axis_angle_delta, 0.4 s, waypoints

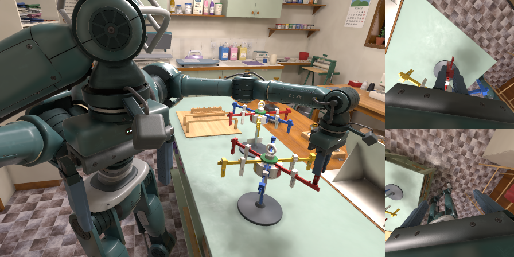R 331 -344 1290, -1 0 -100, -35 -94 0, 110. L 624 122 1121, 0 0 -100, -52 -86 0, 16. Base. Camera 503 -538 1511, -35 83 -44, 92 40 3

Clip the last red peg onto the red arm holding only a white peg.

right position: 0.0 0.0 0.0
left position: -0.3 -0.4 -3.7; rotation: -0.84 -0.36 0.41 0.1; gripper: 0.0
base: 0.0 0.0 0.0
